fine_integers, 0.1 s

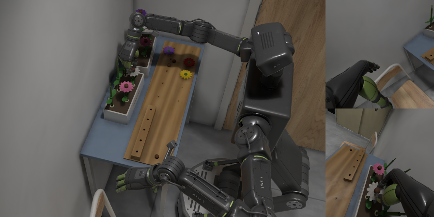R 589 -167 954, -12 2 -99, 25 97 -1, 5, tips 15 33 124, 15 62 125, 6 44 67, -10 41 60, -22 40 54. L 382 448 1071, 0 0 -100, -100 0 0, 96, tips 15 12 123, 21 -106 124, 4 -106 125, -13 -107 122, -28 -104 102. Base. Camera 221 992 2254, 11 -60 -80, -97 -25 5
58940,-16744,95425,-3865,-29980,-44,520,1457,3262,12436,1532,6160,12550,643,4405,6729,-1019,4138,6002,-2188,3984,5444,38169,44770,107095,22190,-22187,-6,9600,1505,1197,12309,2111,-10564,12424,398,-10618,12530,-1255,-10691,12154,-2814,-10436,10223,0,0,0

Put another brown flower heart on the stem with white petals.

58923,-16714,95326,-3864,-29981,-45,0,1713,4613,12037,1733,4909,12149,637,4405,6738,-1019,4137,6010,-2151,3980,5445,38167,44765,107103,22187,-22182,-4,9600,1501,1196,12309,2112,-10563,12425,398,-10617,12531,-1257,-10692,12153,-2817,-10435,10224,-8,-1,1
